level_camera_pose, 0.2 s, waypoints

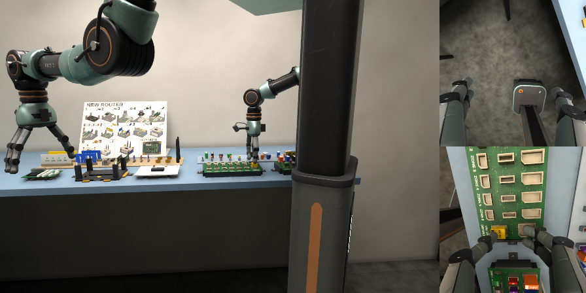R 132 275 1049, 0 100 -5, -7 5 100, 41, tips 0 -34 149, 12 24 147, -12 24 147. L -459 179 678, 0 100 0, 49 0 87, 126, tips 0 75 145, 12 -74 147, -12 -74 147. Base. Camera 334, 0 21 98, 100 1 0
R533569512500600495493505600041t500500500i500500500m500500500 L385545419500600500549500587126t500500500i500500500m500500500 B500500500

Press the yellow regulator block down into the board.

R533570512499600497493503600043t500502499m500499500 L385545420
